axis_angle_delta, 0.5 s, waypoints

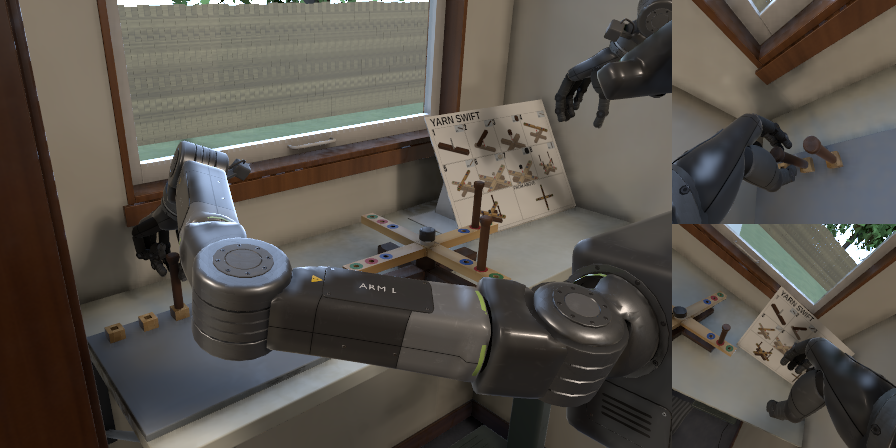R 442 -310 1183, 0 0 -100, 100 8 0, 58, tips 15 10 124, 21 83 125, 4 83 125, -12 83 122, -27 86 109. L 622 460 981, 0 0 -100, -92 -38 0, 25, tips 15 -26 124, 24 -66 126, 6 -67 125, -10 -41 66, -22 -39 60. Base. Camera -246 672 1406, 79 -48 -37, -52 -85 -1

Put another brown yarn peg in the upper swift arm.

right position: 0.0 0.0 0.0; thumb: 0.0 -0.1 0.0; index: 0.0 0.1 0.0; middle: 0.0 0.1 0.0; ring: 0.0 0.0 0.0; little: 0.0 0.0 0.0
left position: -0.1 0.0 -1.9; rotation: -0.40 -0.90 -0.20 0.1; gripper: 2.1; thumb: 0.0 -0.1 0.1; index: 0.0 0.2 0.0; middle: 0.0 0.2 0.0; ring: 0.0 0.1 0.0; little: 0.1 0.0 0.0
base: 0.0 0.0 0.0
